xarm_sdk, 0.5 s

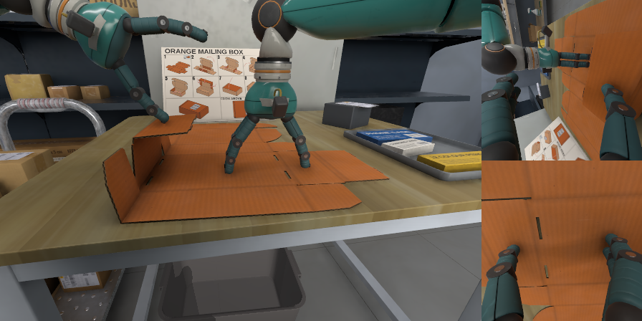R 563 -101 16, 1 1 -100, 0 100 1, 126, tips 0 -76 145, 12 74 146, -12 74 146. L 579 54 169, 1 -86 -51, 1 51 -86, 126, tips 0 73 146, 12 -74 147, -12 -74 147. Base. Head -6 22. Camera 180 -10 176, 92 -10 -37, -10 -99 0
right.set_servo_cartesian([562.8, -100.6, 16.0, 179.7, 0.7, -179.9])
right.set_gripper_position(850)
right.move_thumb(0.0, -75.7, 145.3)
right.move_index(11.5, 74.0, 146.5)
right.move_middle(-11.5, 74.0, 146.4)
left.set_servo_cartesian([579.0, 54.0, 169.1, -120.7, 0.9, -179.5])
left.set_gripper_position(850)
left.move_thumb(0.0, 72.6, 146.5)
left.move_index(11.5, -74.0, 146.6)
left.move_middle(-11.5, -74.0, 146.6)
base.move(0.0, 0.0, 0.0)
head.move(-5.9, 21.9)

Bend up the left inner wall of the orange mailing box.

right.set_servo_cartesian([564.0, -107.2, 38.3, 179.2, 0.3, -180.4])
right.set_gripper_position(790)
right.move_thumb(0.0, -65.0, 149.0)
right.move_index(11.5, 67.5, 149.7)
right.move_middle(-11.5, 72.0, 148.4)
left.set_servo_cartesian([579.8, 21.1, 190.8, -123.9, 0.7, -179.7])
left.move_thumb(0.0, 74.1, 145.6)
